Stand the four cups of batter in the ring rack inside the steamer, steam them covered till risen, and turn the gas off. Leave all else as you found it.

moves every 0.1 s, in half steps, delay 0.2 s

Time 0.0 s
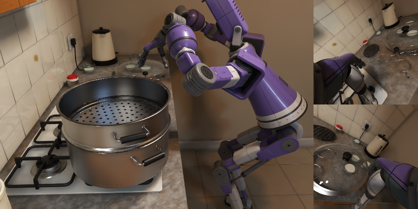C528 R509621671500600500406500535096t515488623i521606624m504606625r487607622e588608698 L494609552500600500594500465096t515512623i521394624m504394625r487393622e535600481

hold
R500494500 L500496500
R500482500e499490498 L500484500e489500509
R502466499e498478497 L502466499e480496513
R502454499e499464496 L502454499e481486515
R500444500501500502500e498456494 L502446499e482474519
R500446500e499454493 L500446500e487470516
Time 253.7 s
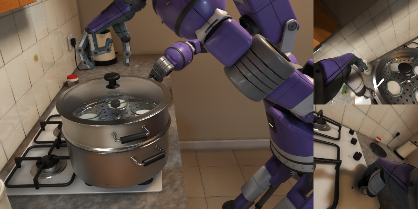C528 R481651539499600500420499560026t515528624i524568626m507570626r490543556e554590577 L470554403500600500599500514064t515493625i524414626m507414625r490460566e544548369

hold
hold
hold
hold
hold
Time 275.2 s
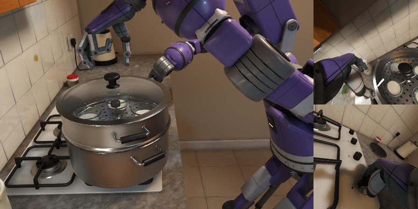C528 R481651539499600500420499560026t516528624i524568625m507569625r490543556e554590577 L470554403500600500599500514064t515493625i524414626m507414625r490460566e544548369

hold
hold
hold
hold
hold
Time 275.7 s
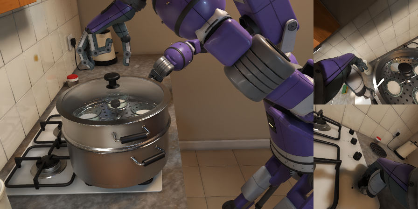C528 R481651539499600500420499560026t516528624i524568625m507569625r490543556e554590577 L470554403500600500599500514064t515493625i524414626m507414625r490460566e544548369

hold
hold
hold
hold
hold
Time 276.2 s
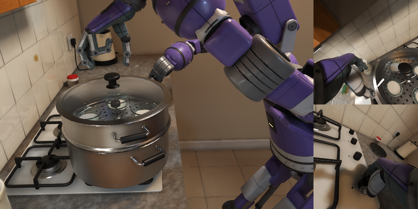C528 R481651539499600500420499560026t516528624i524568625m507569625r490543556e554590577 L470554403500600500599500514064t515493625i524414626m507414625r490460566e544548369

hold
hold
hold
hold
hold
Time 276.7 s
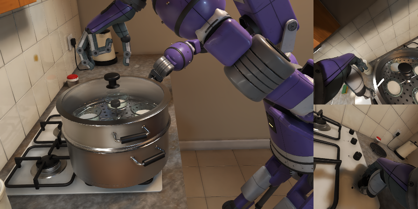C528 R481651539499600500420499560026t516528624i524568625m507569625r490543556e554590577 L470554403500600500599500514064t515493625i524414626m507414625r490460566e544548369

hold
Rt500526490m499489496
hold
hold
hold
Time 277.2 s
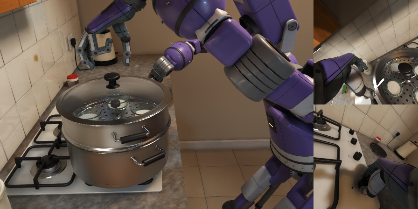C528 R481651539499600500420499560026t515528624i524568625m506569625r490543556e554590577 L470554403500600500599500514064t515493625i524414626m507414625r490460566e544548369

hold
hold
hold
hold
hold
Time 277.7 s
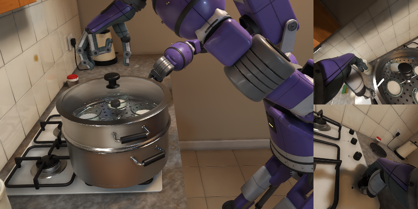C528 R481651539499600500420499560026t515528624i524568625m506569625r490543556e554590577 L470554403500600500599500514064t515493625i524414626m507414625r490460566e544548369

hold
hold
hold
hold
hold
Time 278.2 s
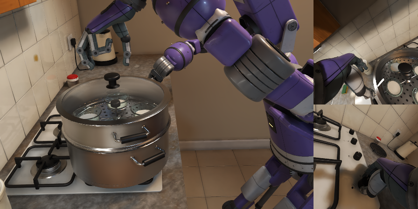C528 R481651539499600500420499560026t515528624i524568625m506569625r490543556e554590577 L470554403500600500599500514064t515493625i524414626m507414625r490460566e544548369

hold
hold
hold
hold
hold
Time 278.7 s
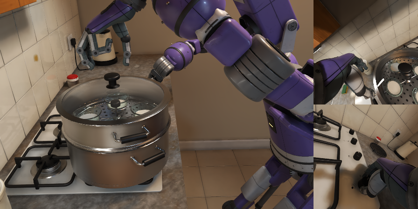C528 R481651539499600500420499560026t515528624i524568625m506569625r490543556e554590577 L470554403500600500599500514064t515493625i524414626m507414625r490460566e544548369

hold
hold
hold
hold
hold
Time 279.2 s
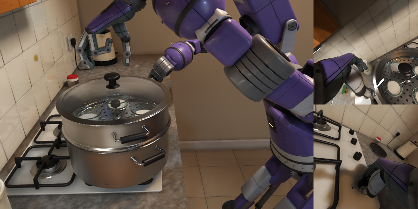C528 R481651539499600500420499560026t515528624i524568625m506569625r490543556e554590577 L470554403500600500599500514064t515493625i524414626m507414625r490460566e544548369

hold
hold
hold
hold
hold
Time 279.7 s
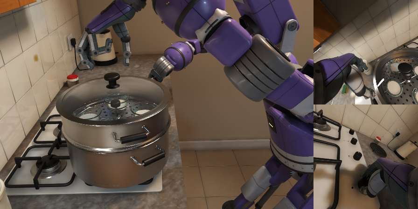C528 R481651539499600500420499560026t515528624i524568625m506569625r490543556e554590577 L470554403500600500599500514064t515493625i524414626m507414625r490460566e544548369

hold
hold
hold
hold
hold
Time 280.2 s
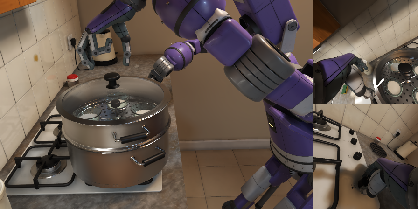C528 R481651539499600500420499560026t515528624i524568625m506569625r490543556e554590577 L470554403500600500599500514064t515493625i524414626m507414625r490460566e544548369

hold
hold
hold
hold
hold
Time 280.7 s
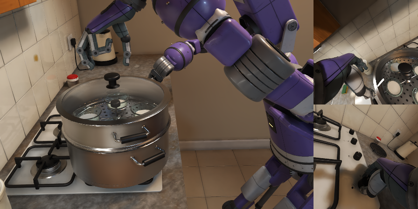C528 R481651539499600500420499560026t515528624i524568625m506569625r490543556e554590577 L470554403500600500599500514064t515493625i524414626m507414625r490460566e544548369

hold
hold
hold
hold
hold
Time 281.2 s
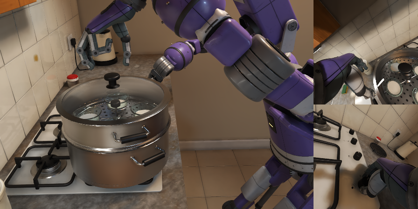C528 R481651539499600500420499560026t515528624i524568625m506569625r490543556e554590577 L470554403500600500599500514064t515493625i524414626m507414625r490460566e544548369

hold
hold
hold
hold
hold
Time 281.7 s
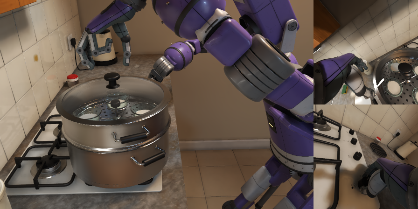C528 R481651539499600500420499560026t515528624i524568625m506569625r490543556e554590577 L470554403500600500599500514064t515493625i524414626m507414625r490460566e544548369

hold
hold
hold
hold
Rt499526491i498485495
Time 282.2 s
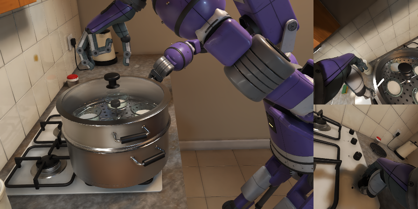C528 R481651539499600500420499560026t515528624i524568625m506569625r490543556e554590577 L470554403500600500599500514064t515493625i524414626m507414625r490460566e544548369

hold
hold
hold
hold
hold
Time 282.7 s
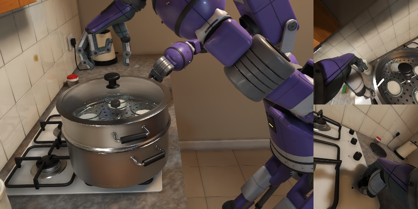C528 R481651539499600500420499560026t515527624i524568625m506569625r490543556e554590577 L470554403500600500599500514064t515493625i524414626m507414625r490460566e544548369

hold
hold
hold
hold
hold
